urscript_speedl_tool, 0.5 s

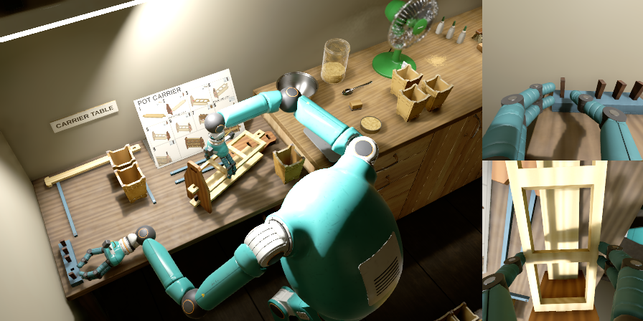R -110 1318 1128, 2 100 3, 75 0 -66, 106, tips 0 -64 145, 12 59 147, -12 59 147. L -568 1393 737, -87 16 -46, -47 1 88, 22, tips 0 20 145, 12 -19 147, -12 -19 147. Base. Camera 1443, -2 75 66, 100 2 0

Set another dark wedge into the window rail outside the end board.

speedl(in_tool([0.000, 0.000, 0.000, 0.00, 0.00, 0.00]), a=5) # right
rq_move(72) # right
set_thumb([0.000, 0.000, 0.000]) # right
set_index([0.000, 0.000, 0.000]) # right
set_middle([0.000, 0.000, 0.000]) # right
speedl(in_tool([-0.001, 0.000, 0.025, -0.02, -0.01, -0.01]), a=5) # left
rq_move(210) # left
set_thumb([0.000, 0.000, 0.000]) # left
set_index([0.000, 0.000, 0.000]) # left
set_middle([0.000, 0.000, 0.000]) # left
set_base([0.000, 0.000, 0.000])
